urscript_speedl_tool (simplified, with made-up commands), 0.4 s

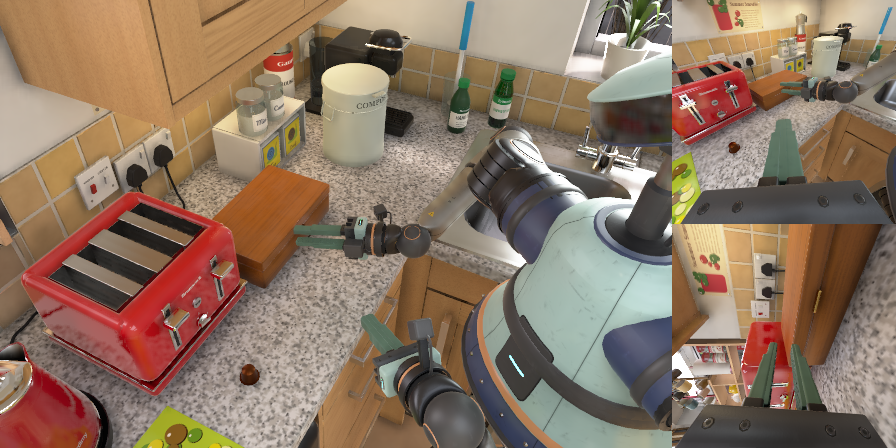R -67 748 789, -97 14 21, 13 99 -7, 20. L 55 649 494, -36 34 87, 92 -2 39, 0. Camera 853, 0 67 74, 100 -1 0

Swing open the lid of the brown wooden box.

right: speedl(in_tool([0.126, 0.067, -0.057, -0.23, 0.53, 0.01]), a=5)
right: rq_move(192)
left: speedl(in_tool([-0.064, 0.019, 0.082, -0.04, -0.07, 0.05]), a=5)
left: rq_move(254)
